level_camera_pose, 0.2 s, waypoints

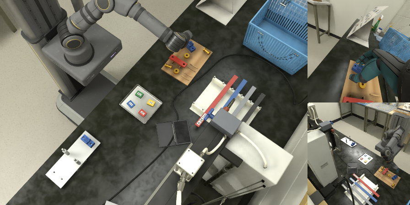R 126 1181 778, -20 94 27, 80 0 59, 37, tips 12 14 104, 18 64 105, 3 64 105. Base. Camera 1222, 0 93 37, 100 0 0
R531795444480594527580500559037t500500500i500500500m500500500 B500500500

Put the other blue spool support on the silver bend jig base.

R532796444480594527580501559037m500500499 B554527504
